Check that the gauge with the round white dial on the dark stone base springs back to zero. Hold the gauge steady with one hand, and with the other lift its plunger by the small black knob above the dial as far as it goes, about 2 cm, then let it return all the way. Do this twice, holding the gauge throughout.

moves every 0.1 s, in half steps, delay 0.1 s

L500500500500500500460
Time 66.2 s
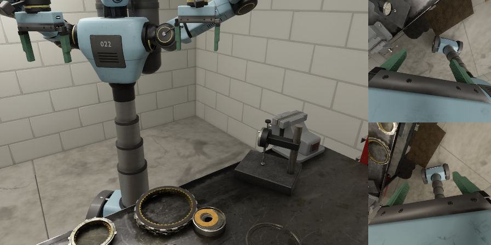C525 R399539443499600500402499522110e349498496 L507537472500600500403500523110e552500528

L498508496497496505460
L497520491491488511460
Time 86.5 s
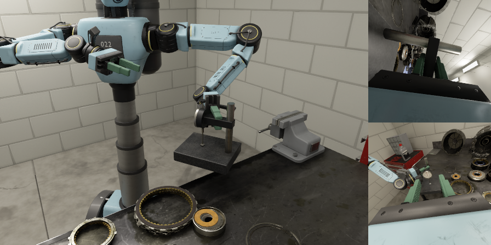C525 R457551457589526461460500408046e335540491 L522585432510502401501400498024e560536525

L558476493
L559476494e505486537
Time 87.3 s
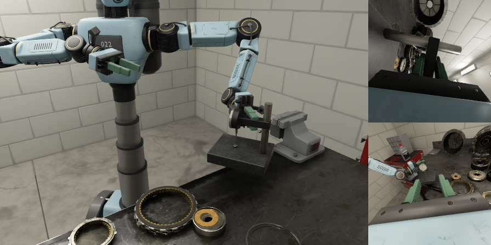C525 R457551457589526461460500408046e335540491 L551584428511501401500400499024e561532536

L561474495
L562474493496498502500
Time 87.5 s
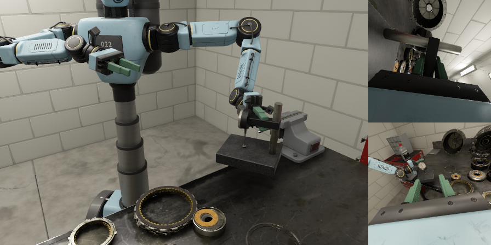C525 R457551457589526461460500408046e335540491 L557584427511501401500400499024e561531536

L559478494
L547496495496498502500
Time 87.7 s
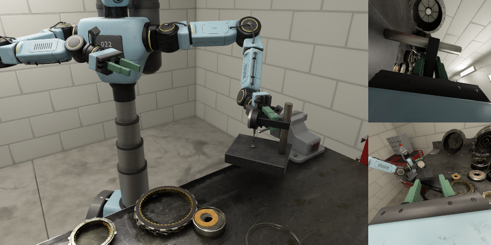C525 R457551457589526461460500408046e335540491 L563584427511501401500400499024e561531536

L533514498
L516522498
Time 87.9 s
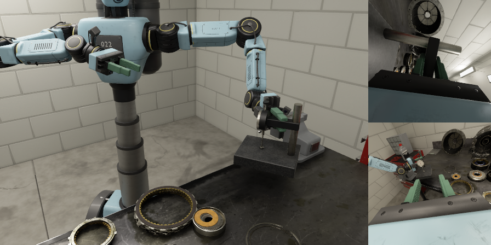C525 R457551457589526461460500408046e335540491 L569585426511500401499400500024e561532534

L506520499
L499512502
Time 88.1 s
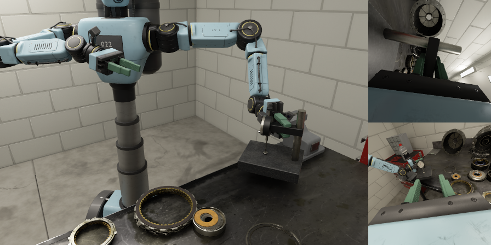C525 R457551457589526461460500408046e335540491 L571591425512500401499400500024e561534531

L498508503
L498502503498500503500
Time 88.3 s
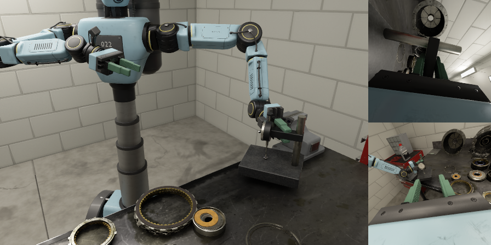C525 R457551457589526461460500408046e335540491 L572595425512500401499400500024e560536528

L497498501
L494496501
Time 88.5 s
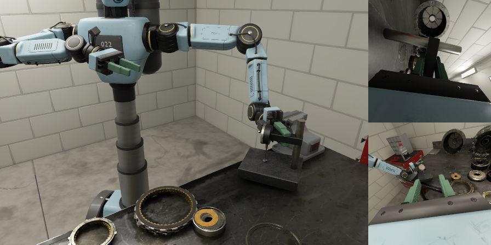C525 R457551457589526461460500408046e335540491 L572598426512501401499400499024e560537525

L494490501
L496486502
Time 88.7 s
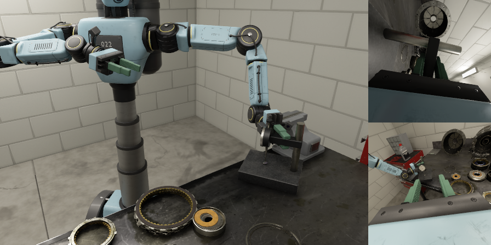C525 R457551457589526461460500408046e335540491 L572600425512500401500400500024e559538524

hold
hold
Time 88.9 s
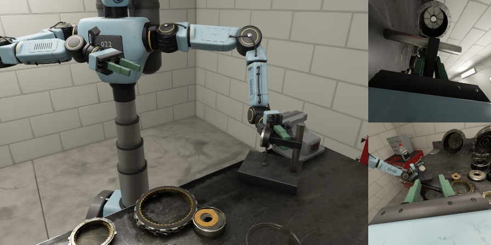C525 R457550457589526461460500408046e335540491 L572600426512500401501400500024e559538524

hold
L494492501498500496531
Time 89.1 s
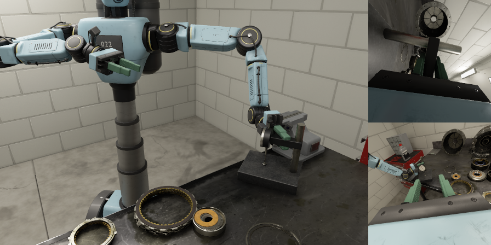C525 R457551457589526461460500408046e335540491 L572600425512500401501400500024e559538524

hold
hold
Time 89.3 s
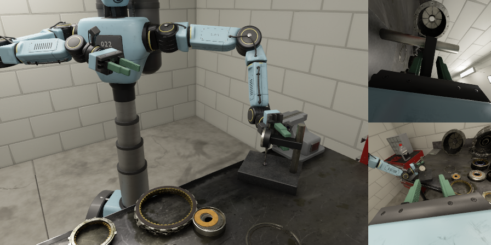C525 R457550458589525461460500408046e335540491 L572598425512498401499400502049e559538523

hold
hold
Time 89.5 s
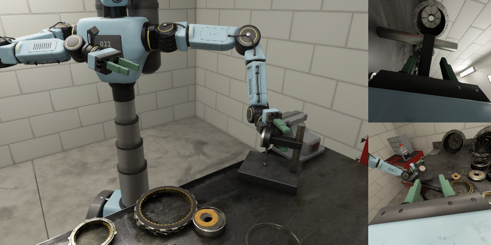C525 R456550458589525461460500408046e335540491 L572598425512498401499400502055e559538523

hold
L497502512
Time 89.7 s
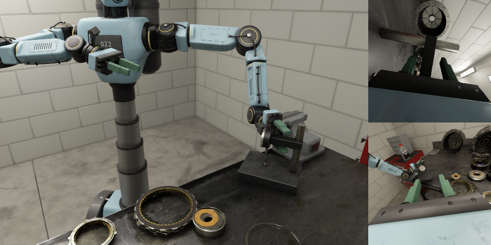C525 R457550458589526461460500408046e335540491 L572599426512499401499400501055e559538523

L496502528
L495502547
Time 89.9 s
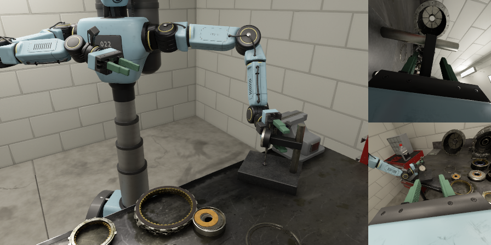C525 R457550458589525461460500408046e335540491 L571599428512499401499400501055e560537525

L493500560
L491488571e507476548
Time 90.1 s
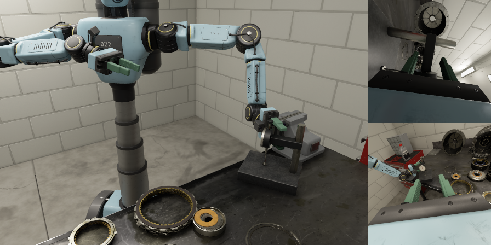C525 R457550458589526461460500408046e335540491 L570599435512499401499400501055e560535528

L489468574e505466568
L490454573
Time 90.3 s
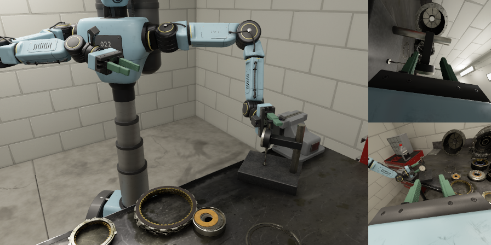C525 R457550458589525461460500408046e335540491 L570598441512499401499400501055e561534531

L492448567
L492450555
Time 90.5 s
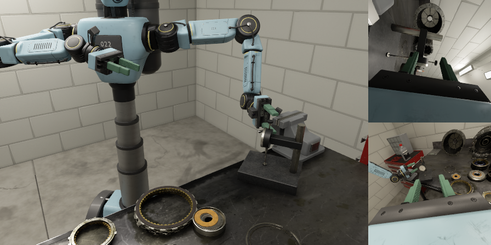C525 R457550458589525461460500408046e335540491 L569592449512499401499400501055e561529539

L494458542
L496472528
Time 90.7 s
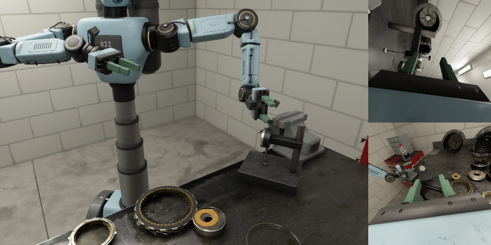C525 R457550458589525461460500408046e335540491 L568587454512499401499400500055e560524546

hold
hold
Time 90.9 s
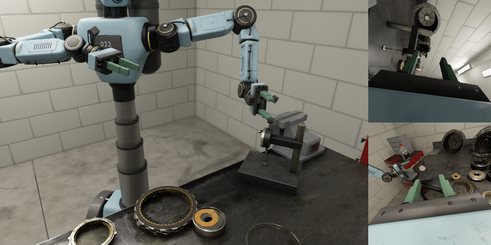C525 R457550458589525461460500408046e335540491 L568585457512499401499400501055e559521550

L501500498
hold
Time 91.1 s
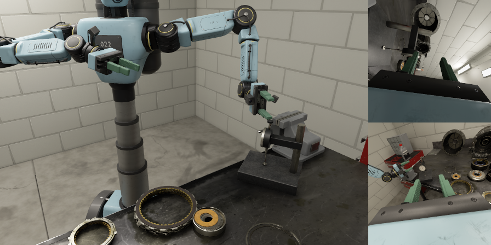C525 R457550458589526461460500408046e335540491 L568585457512499401499400501055e559521550

hold
hold
L503504499
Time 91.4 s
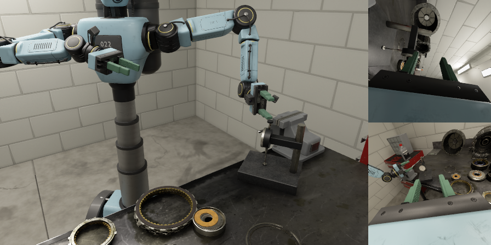C525 R457550458589525461460500408046e335540491 L568585457512499401499400501055e559521550

L503506499
L503504499
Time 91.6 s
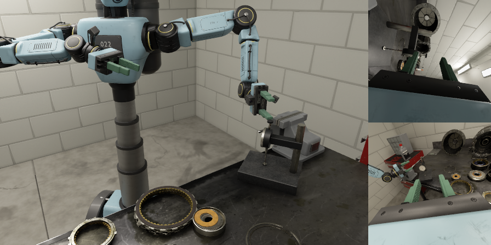C525 R457550458589526461460500408046e335540491 L568585457512499401499400501055e559521550

hold
hold
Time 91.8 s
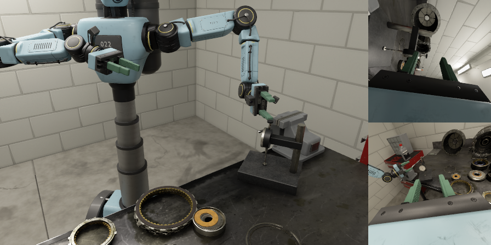C525 R457550458589525461460500408046e335540491 L568585457512499401499400501055e559521550

hold
hold
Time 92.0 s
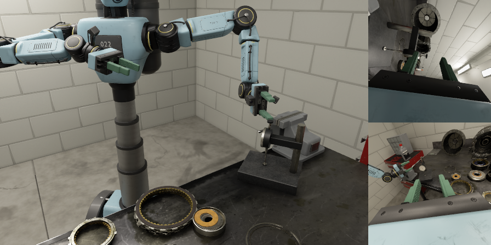C525 R457550458589525461460500408046e335540491 L568585457512499401499400501055e559521550

hold
hold
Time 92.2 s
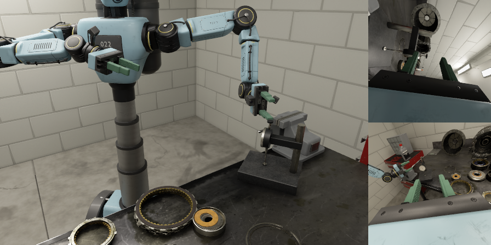C525 R457550458589525461460500408046e335540491 L568585457512499401499400501055e559521550

hold
hold
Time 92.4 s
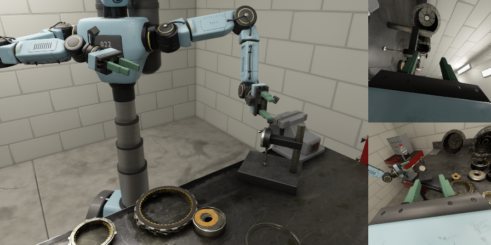C525 R457550458589525461460500408046e335540491 L568585457512499401499400501055e559521550

done
